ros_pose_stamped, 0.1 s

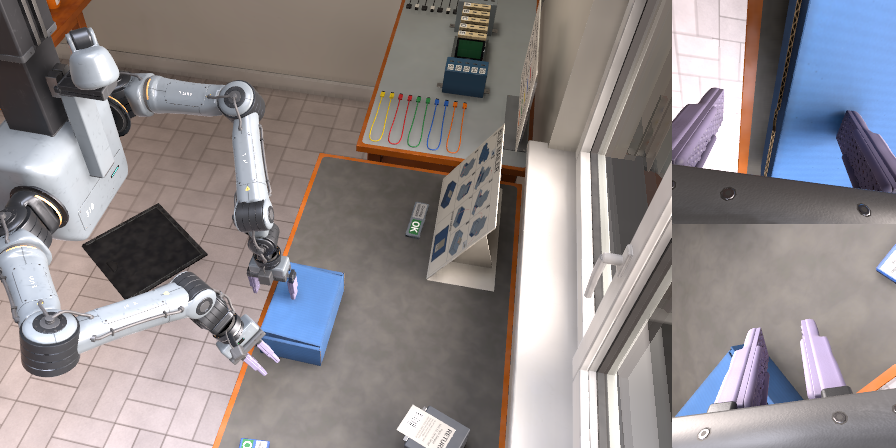R 571 -264 941, 58 -1 -82, -54 -76 -37, 30. L 503 3 847, 7 0 -100, 100 -2 7, 94. Base. Camera 906 -1010 2310, -15 65 -74, 97 23 0
right_pose: {position: {x: 0.5707, y: -0.2639, z: 0.9407}, orientation: {x: -0.893, y: 0.333, z: -0.286, w: 0.101}}
right_gripper: {position: 0.0296}
left_pose: {position: {x: 0.5032, y: 0.0033, z: 0.8475}, orientation: {x: 0.714, y: 0.700, z: 0.024, w: 0.024}}
left_gripper: {position: 0.0940}
base: {forward: 0.0000, left: 0.0000, turn_left: 0.000}

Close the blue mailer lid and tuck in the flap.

right_pose: {position: {x: 0.5699, y: -0.2640, z: 0.9402}, orientation: {x: -0.893, y: 0.332, z: -0.285, w: 0.101}}
left_pose: {position: {x: 0.5005, y: 0.0032, z: 0.8344}, orientation: {x: 0.714, y: 0.700, z: 0.013, w: 0.014}}
base: {forward: -0.0002, left: 0.0000, turn_left: 0.000}
